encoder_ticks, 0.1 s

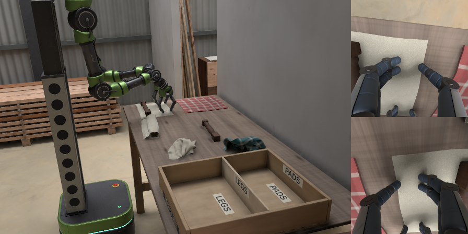R joints -20 1 99 -14 -63 -158, 516 -89 21, 0 0 -100, -100 0 0, 35, tips 0 -27 146, 12 26 147, -12 25 147. L joints -21 2 98 -15 -63 -156, 518 79 21, -1 0 -100, 100 1 -1, 36, tips 0 27 146, 12 -26 147, -12 -26 147. Torso joints 704. Base. Camera 104 -1969 685, 23 91 -35, 97 -26 -4
1822,2057,3178,1888,1337,253,35,0,-27,146,12,26,147,-12,25,147,1807,2069,3164,1875,1331,272,36,0,27,146,12,-26,147,-12,-26,147,704,0,0,2048

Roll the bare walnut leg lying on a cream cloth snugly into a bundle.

1823,2057,3171,1887,1345,255,35,0,-27,146,12,26,147,-12,25,147,1807,2069,3155,1874,1341,274,36,0,27,146,12,-26,147,-12,-26,147,704,0,0,2048
